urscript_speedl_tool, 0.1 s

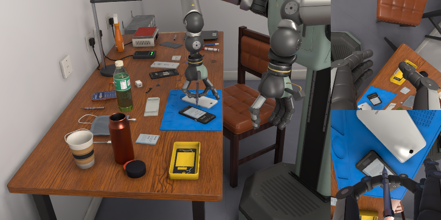R 79 705 1326, 2 100 -8, 99 0 16, 5, tips 0 -13 129, 23 81 144, 0 10 131, -23 81 144. L 245 553 862, -16 98 -8, -90 -18 -40, 52, tips 0 36 145, 23 -34 146, 0 -34 146, -23 -34 146. Base. Camera 770, -4 49 87, 100 8 0

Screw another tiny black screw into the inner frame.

speedl(in_tool([0.009, 0.004, -0.003, -0.20, -0.07, -2.25]), a=5) # right
rq_move(255) # right
set_thumb([0.000, 0.000, 0.000]) # right
set_index([0.000, 0.000, 0.000]) # right
set_middle([0.000, 0.000, 0.000]) # right
set_ring([0.000, 0.000, 0.000]) # right
speedl(in_tool([0.000, 0.000, 0.000, 0.00, 0.00, 0.00]), a=5) # left
rq_move(149) # left
set_thumb([0.000, 0.000, 0.000]) # left
set_index([0.000, 0.000, 0.000]) # left
set_middle([0.000, 0.000, 0.000]) # left
set_ring([0.000, 0.000, 0.000]) # left
set_base([0.000, 0.000, 0.00])
